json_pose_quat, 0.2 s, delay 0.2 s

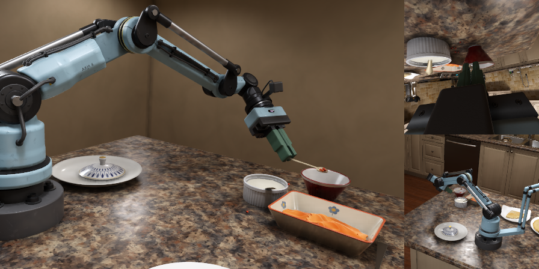R 554 96 83, 28 -71 -65, 93 36 0, 6. Camera 150 -626 309, 26 94 -24, 97 -24 8
{"arm": {"position": [0.554, 0.096, 0.083], "rotation": [0.347, 0.515, 0.747, -0.236], "gripper": 0.006}}

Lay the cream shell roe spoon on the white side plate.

{"arm": {"position": [0.495, 0.132, 0.098], "rotation": [0.333, 0.512, 0.759, -0.224], "gripper": 0.000}}
